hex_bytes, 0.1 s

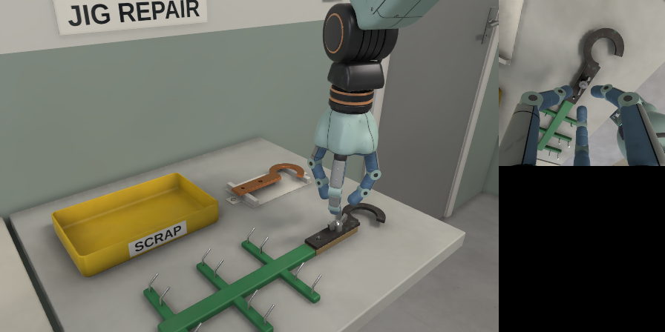R 142 327 543, 0 100 0, 63 0 -77, 33, tips 0 -25 146, 21 12 147, -21 12 147. Base. Camera 1225, 0 45 89, 100 0 0

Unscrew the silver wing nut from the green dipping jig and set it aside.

80980486F800800800C31800800800800800800800800800800800800
